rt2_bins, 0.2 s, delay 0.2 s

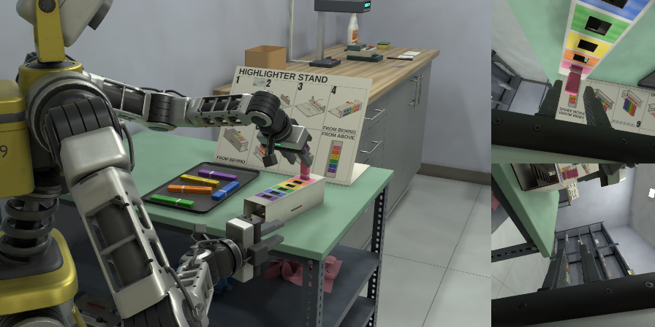R 423 -106 917, 92 39 0, 0 -1 100, 22. L 599 119 973, 62 29 -73, -48 88 -5, 34. Base. Camera -81 -1064 1434, 39 86 -33, 91 -41 1

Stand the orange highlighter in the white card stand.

0 128 128 128 128 128 128 204 111 130 140 86 137 158 176 128 128 128
